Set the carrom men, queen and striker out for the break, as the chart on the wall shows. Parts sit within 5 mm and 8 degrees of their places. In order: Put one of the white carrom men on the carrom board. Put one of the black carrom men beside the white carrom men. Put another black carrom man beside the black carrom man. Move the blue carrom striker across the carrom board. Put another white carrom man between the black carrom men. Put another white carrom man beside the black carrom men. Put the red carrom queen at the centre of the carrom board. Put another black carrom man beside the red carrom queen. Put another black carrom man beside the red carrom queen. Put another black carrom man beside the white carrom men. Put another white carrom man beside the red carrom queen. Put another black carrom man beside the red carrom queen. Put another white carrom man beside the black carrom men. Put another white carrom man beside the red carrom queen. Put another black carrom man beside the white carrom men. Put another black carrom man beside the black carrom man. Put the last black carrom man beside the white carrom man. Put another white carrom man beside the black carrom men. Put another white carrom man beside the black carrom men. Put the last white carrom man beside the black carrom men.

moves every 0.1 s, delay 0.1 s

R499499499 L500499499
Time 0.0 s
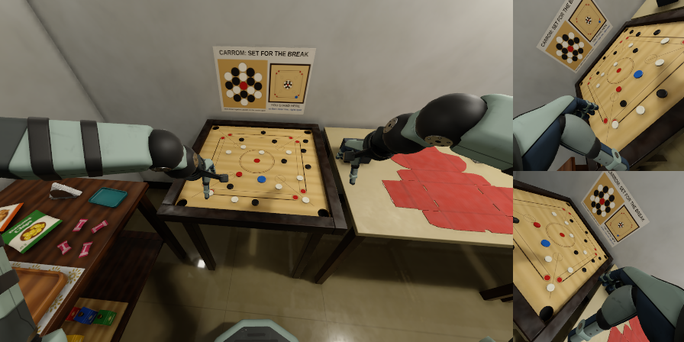C545 R562588345500600501498499600081t513490603i518589604m503590605r489590602e605530268 L465605345499600500501500400081t513510603i518411604m503411605r489410602e420524281 E500545

R499497499 L500497499
R500491499e499492501 L499491499e500492501
R500482499e500483501 L499483499e500484501
R499476498e499478501 L499476498e500479501
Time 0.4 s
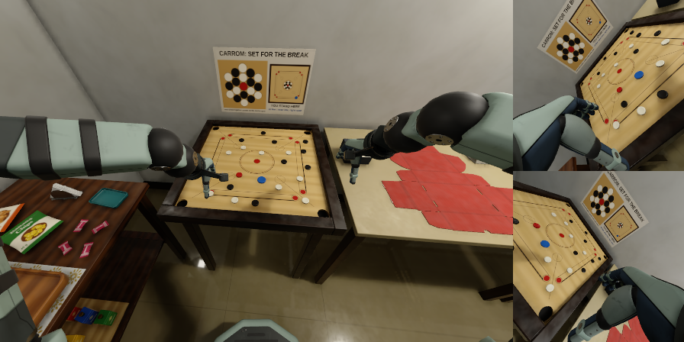C545 R562587345500600501498499600081t513490603i518589604m503590605r489590602e604530267 L465604345499600500501500400081t513510603i518411604m503411605r489410602e420524281 E500545

R499474498e498477501 L500474498e500478500
R499474499e498477501 L500475499e501478500
R499477499e499479501 L499478500e501479501
R500480499e499480502 L499480500e501480501
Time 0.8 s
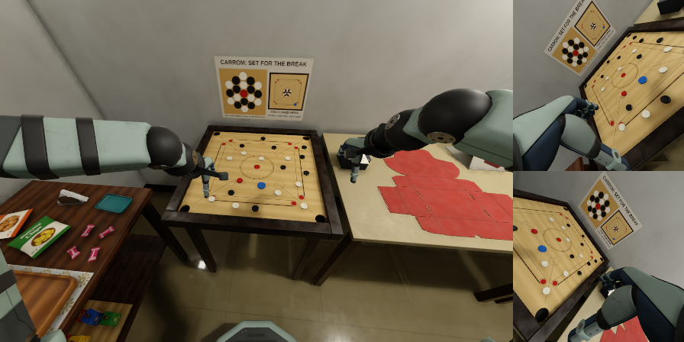C545 R562586345500600501498499600081t513490603i518589604m503590605r489590602e604529267 L465603345499600500501500400081t513510603i518411604m503411605r489410602e420523280 E500545

R500481499e500480502 L500480499e500481502
R500481499e500480502 L500481498e500481503
R499487499e500484503 L499488498e500485504
L499495499
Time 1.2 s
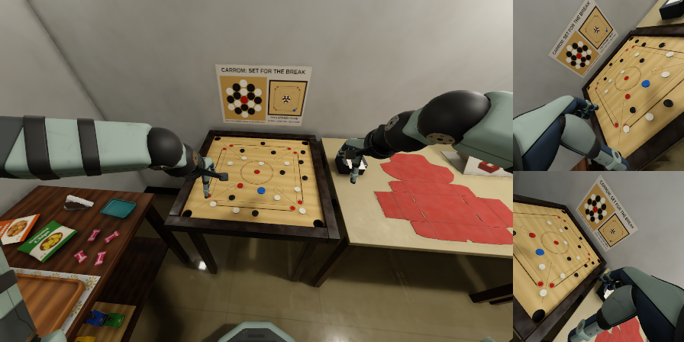C545 R562587345500600501498499600081t513490603i518589604m503590605r489590602e604530268 L465605345499600500501500400081t513510603i518411604m503411605r489410602e420524281 E500545

hold
R500499499
hold
hold
